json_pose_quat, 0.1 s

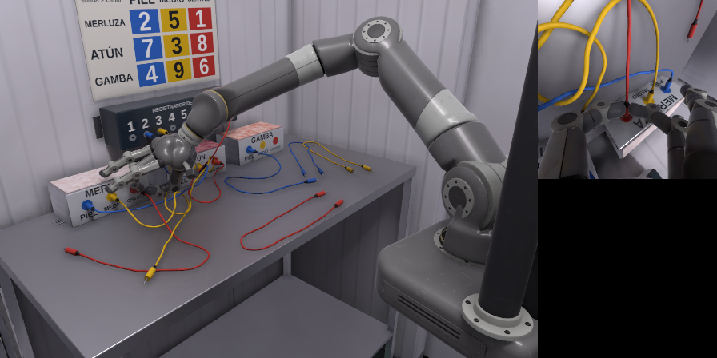R 701 397 49, 31 62 -72, -14 78 61, 3, tips 0 -15 159, 30 95 176, 0 12 161, -30 95 176. Base. Camera -266 682 475, 76 -52 -39, -58 -82 -2
{"arm": {"position": [0.701, 0.397, 0.049], "rotation": [0.170, -0.014, 0.927, 0.333], "gripper": 0.003, "thumb": [0.000, -0.015, 0.159], "index": [0.030, 0.095, 0.176], "middle": [0.000, 0.012, 0.161], "ring": [-0.030, 0.095, 0.176]}, "base": [0.000, 0.000, 0.000]}

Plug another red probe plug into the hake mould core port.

{"arm": {"position": [0.707, 0.398, 0.050], "gripper": 0.000, "thumb": [0.000, 0.002, 0.148], "middle": [0.000, -0.014, 0.143]}}
